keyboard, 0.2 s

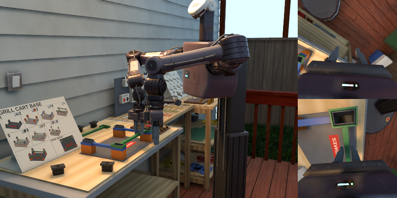R -55 479 1635, 0 100 0, 90 0 -44, 24. L 24 369 1168, 0 100 0, 8 0 -100, 52. Base. Camera 564, 0 18 98, 100 0 0

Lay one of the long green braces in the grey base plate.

R> z10
